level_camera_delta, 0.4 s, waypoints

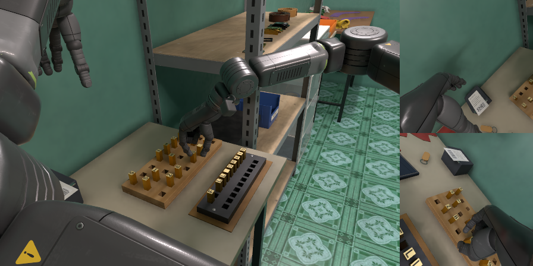R -29 422 608, 0 100 0, -99 0 13, 9, tips 15 30 124, 16 64 125, 7 44 74, -10 40 66, -22 39 59. L -227 150 463, 0 100 0, 73 0 -68, 96, tips 15 12 123, 21 -106 124, 4 -106 125, -13 -107 122, -28 -104 102. Base. Camera 1283, -2 51 86, 100 5 0

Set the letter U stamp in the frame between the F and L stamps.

R489505539501545501501t500500500i500500500m500500500r500500500l500500500 L500500500500500500500 B500500500
